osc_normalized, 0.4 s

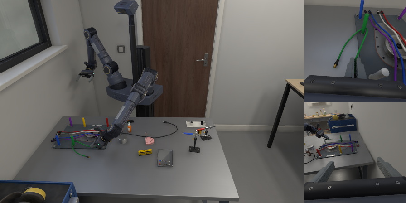R 237 -384 244, 90 30 -33, 32 -95 1, 110. L 709 117 54, 23 -73 -64, -95 -30 0, 4. Base. Camera 1440 993 972, -76 -43 -49, -48 88 -3

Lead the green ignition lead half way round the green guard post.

[0.000, 0.000, 0.000, 0.000, 0.000, 0.000, -1.00, 0.000, 0.119, -0.165, 0.000, 0.000, 0.000, 1.00, 0.000, 0.000, 0.000]
